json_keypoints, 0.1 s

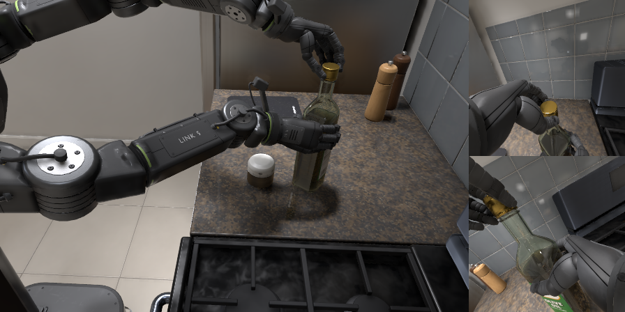R 776 109 163, 53 77 -34, 82 -57 1, 55, tips 14 7 105, 19 74 105, 5 74 105, -9 74 102, -22 74 92. L 771 105 284, 43 -41 -81, -84 -51 -19, 24, tips 15 -23 104, 16 -60 105, 2 -59 105, -10 -54 103, -23 -57 92. Camera 612 -521 570, -1 78 -62, 100 4 2
{"right": {"points": [711.9, 15.9, 203.6, 745.0, 129.9, 162.3, 806.7, 87.6, 162.8], "thumb": [13.7, 6.6, 104.5], "index": [18.8, 73.7, 105.3], "middle": [4.6, 74.2, 105.2], "ring": [-9.3, 74.4, 102.2], "little": [-22.0, 74.1, 91.9]}, "left": {"points": [719.7, 154.8, 380.2, 752.4, 94.2, 279.4, 789.5, 116.5, 287.7], "thumb": [15.4, -23.1, 104.0], "index": [16.3, -60.4, 105.1], "middle": [2.4, -59.2, 104.7], "ring": [-10.3, -54.3, 102.6], "little": [-23.1, -56.7, 92.0]}}

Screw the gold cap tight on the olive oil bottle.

{"right": {"points": [713.6, 15.5, 198.9, 752.8, 125.2, 157.6, 802.1, 91.4, 157.7], "thumb": [11.2, 53.6, 88.6], "index": [17.3, 46.3, 100.5], "middle": [4.2, 59.2, 102.3], "ring": [-9.3, 67.2, 102.1], "little": [-22.4, 72.1, 93.0]}, "left": {"points": [748.6, 177.2, 379.7, 761.0, 107.8, 281.5, 789.6, 110.8, 287.5], "thumb": [17.4, -61.7, 82.1], "index": [16.8, -34.5, 95.7], "middle": [3.4, -46.4, 100.6], "ring": [-10.3, -54.8, 102.6], "little": [-23.1, -57.1, 92.0]}}
